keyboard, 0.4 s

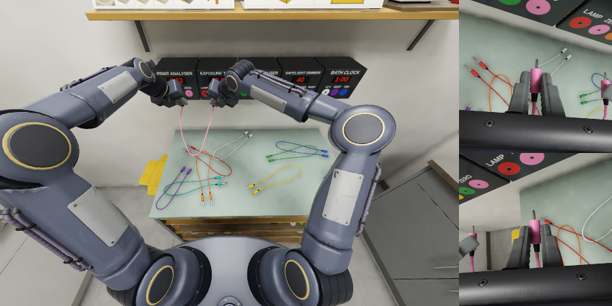R -62 354 571, -42 72 56, 87 50 1, 12. L -195 354 570, 30 75 59, 93 -38 1, 12. Base. Head 0 50. Camera 739, 0 77 64, 100 0 0

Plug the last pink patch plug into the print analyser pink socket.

R> a3 f9 w46 x12 L> f12 w46 i2 x12
